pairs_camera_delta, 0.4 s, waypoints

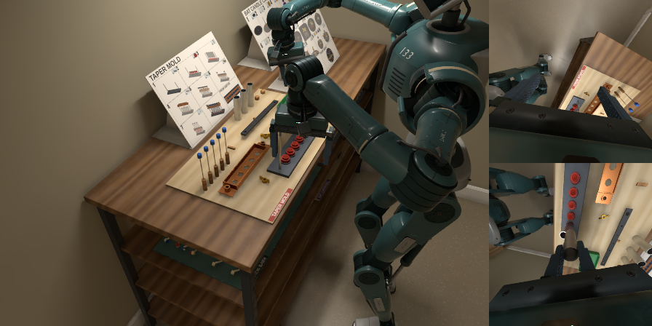R 153 -268 1286, 24 76 61, -96 9 27, 26. L 130 -19 917, 6 76 64, -95 -15 26, 110. Base. Camera 1742, -5 -76 -65

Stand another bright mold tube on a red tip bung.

R: position x=+14 y=+75 z=+29 rotation rx=-0.5 ry=+0.6 rz=-0.7 grip=-11 | L: position x=+0 y=+0 z=+0 | base forward=+0 left=+0 turn_left=+0.0
